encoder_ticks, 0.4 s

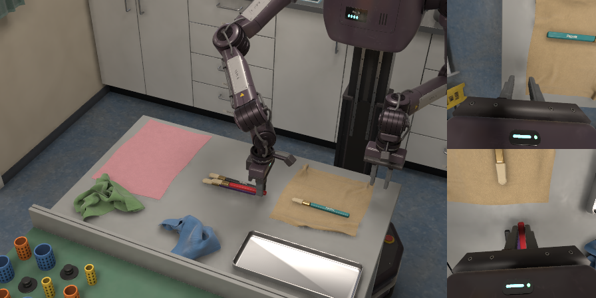R joints 51 32 -73 71 -73 -28 27, 492 -178 882, 0 0 -100, 100 6 0, 15. L joints -17 12 -27 115 33 -88 -5, 352 144 912, 11 0 -99, 0 -100 0, 30. Torso joints 900. Base. Camera 1717 273 2069, -71 -33 -62, -42 91 -1
2633,2409,1214,2860,1221,1726,2354,15,1854,2179,1745,3352,2428,1043,1993,30,900,0,0,2048

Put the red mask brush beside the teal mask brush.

2649,2329,1198,2871,1179,1699,2467,10,1854,2179,1746,3352,2428,1044,1993,30,900,0,0,2048
